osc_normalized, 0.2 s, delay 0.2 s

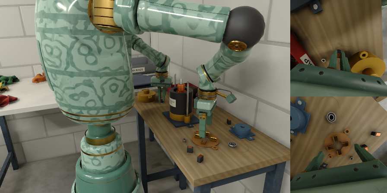R 368 -217 836, -1 -1 -100, -72 -69 1, 97. L 375 219 805, -1 0 -100, -81 59 1, 11. Base. Camera -77 -857 1243, 29 89 -34, 94 -33 -4

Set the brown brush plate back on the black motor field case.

[0.012, 0.007, -0.096, 0.000, 0.000, 0.000, -0.77, 0.000, 0.000, 0.000, 0.000, 0.000, 0.000, 1.00, 0.000, 0.000, 0.000]
